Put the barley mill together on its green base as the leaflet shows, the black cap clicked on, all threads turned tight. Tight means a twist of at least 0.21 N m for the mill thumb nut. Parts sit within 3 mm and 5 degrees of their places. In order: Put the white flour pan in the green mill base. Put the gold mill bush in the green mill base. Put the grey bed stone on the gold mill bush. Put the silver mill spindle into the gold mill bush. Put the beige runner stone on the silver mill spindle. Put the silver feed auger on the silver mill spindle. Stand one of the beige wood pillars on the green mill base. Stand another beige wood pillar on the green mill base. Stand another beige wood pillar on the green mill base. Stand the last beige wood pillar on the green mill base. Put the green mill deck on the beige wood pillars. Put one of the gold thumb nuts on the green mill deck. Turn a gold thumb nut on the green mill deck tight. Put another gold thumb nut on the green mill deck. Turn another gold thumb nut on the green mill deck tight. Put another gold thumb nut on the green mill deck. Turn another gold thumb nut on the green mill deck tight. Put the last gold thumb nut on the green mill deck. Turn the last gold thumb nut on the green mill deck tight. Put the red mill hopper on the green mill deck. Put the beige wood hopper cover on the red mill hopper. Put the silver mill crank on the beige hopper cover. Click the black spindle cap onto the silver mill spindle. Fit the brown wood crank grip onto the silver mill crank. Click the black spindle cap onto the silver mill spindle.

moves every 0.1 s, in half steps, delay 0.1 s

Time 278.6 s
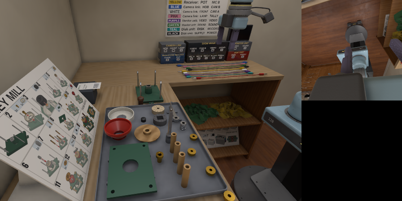C530 R565538400500600500483500598072e645476408

hold
R499500498 B500500499
R500500494500498500500 B500500497
R503500487 B500500494
R504500482500496500500 B500500491
R502500479500494500500 B500500488
R503500474500494500500 B500500485
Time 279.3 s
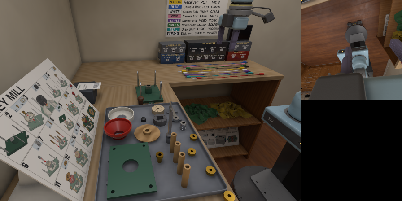C530 R565538399500600500483500598072e645476408

R504500470500494500500 B500500483
R505500467500492500500 B500500481
R505500465500492500500 B500500480
R506500462500492500500 B500500478
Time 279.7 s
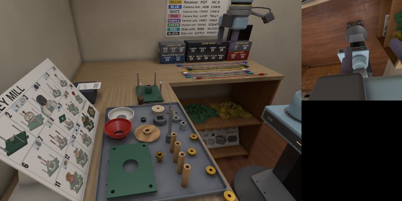C530 R565538399500600500482500598072e645476409

R507500459500490500500 B500500478
R506500459500490500500 B500500477
R504500462500492500500 B500500477
R504500464500492500500 B500500478
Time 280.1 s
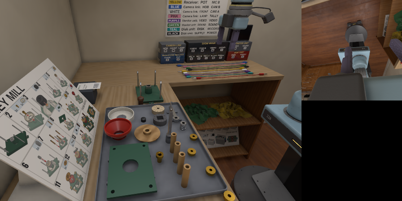C530 R565538399500600500482500598072e645476410

R506500465500492500500 B500500479
R506500464500492500500 B500500480
R505500469500492500500 B500500482
R502500472500494500500 B500500484
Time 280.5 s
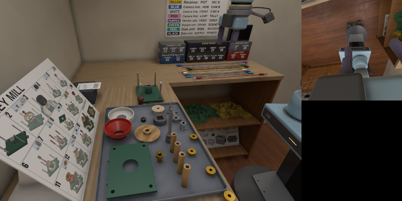C530 R565538400500600500483500598072e645476412

R503500476500494500500 B500500487
R503500480 B500500489
R502500487500498500500 B500500493
B500500496
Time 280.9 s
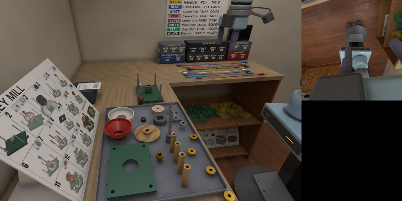C530 R565538400500600500483500598072e645476412

R501500497
hold
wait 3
R500502500
Re498492501
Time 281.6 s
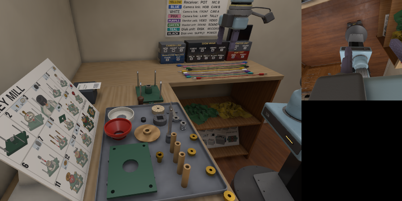C530 R565538400500600500483500599072e645476413

Re497482499
Re495474498
Re495468498
Re493466499
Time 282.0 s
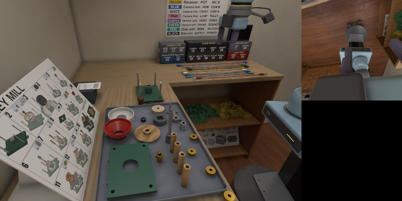C530 R565538400500600500483500599072e644473413

Re493466499
Re492466498
R500500500e492470498
Re493476499
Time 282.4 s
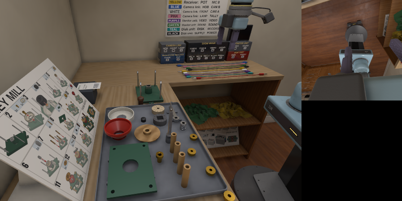C530 R565538400500600500483500599072e642465412

R500498500e496482500
hold
hold
R500500500500500500460
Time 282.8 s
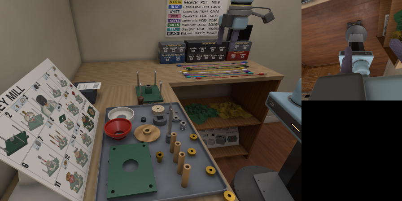C530 R565538400500600500483500599072e641461412

R494506501501494497460
R483514503500486496460
R468526504502474492460
R454540507505460488472
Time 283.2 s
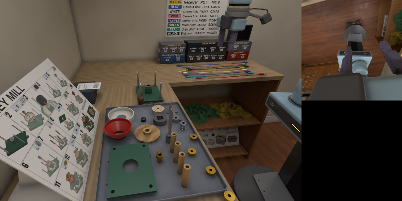C530 R564539400502600501478500598047e639462412

R437554510507448484500
R425564514511438483500
R419570515513432482500
R416570514514432483500
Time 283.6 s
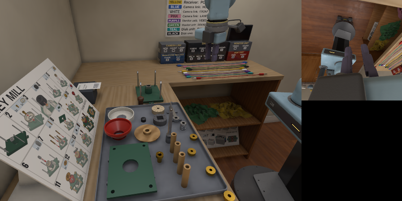C530 R551550402512599509443499583019e620472411

R415570515517430486500
R413570516521428488500
R412570514523430492500
R410570515522430495500
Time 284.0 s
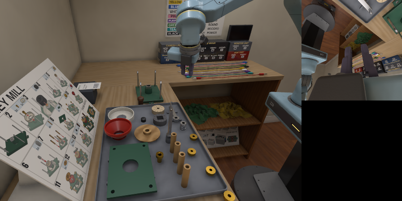C530 R532565405514595528410500543019e600489407

R408570515524428498500
R408570515523428501500
R407568513523430504500
R404568512523428508500
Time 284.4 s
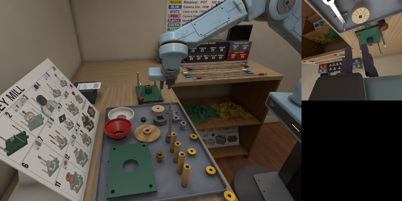C530 R515578408500589545400500499019e588506403

R405566509522430511500
R410562506518434513500
R422554504516442512500
R436542504511450512500
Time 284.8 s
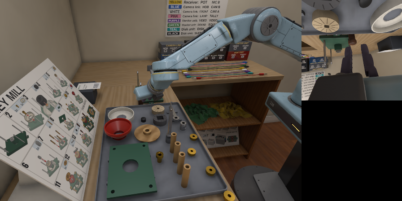C530 R493595411467579551417501444019e582520402

R455528502508466510500
R474516503504480507500
R487506498
R497500499499496503500
